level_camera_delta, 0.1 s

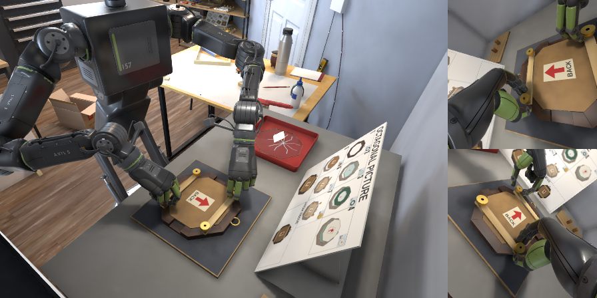R -147 575 473, -1 100 0, 98 1 -21, 28, tips 15 25 125, 24 68 125, 6 68 125, -10 41 62, -22 40 56. L 52 574 512, 1 100 0, 9 -1 100, 29, tips 15 -25 124, 24 -69 126, 7 -69 125, -10 -41 63, -21 -39 57. Base. Camera 632, 2 64 77, 100 -4 0

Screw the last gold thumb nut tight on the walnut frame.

R500500500501461499501t500499500i500500500m500501500r500500501l500501501 L499500499500464501499t500500500i500500500m500500500r500500501l500500501 B500500500
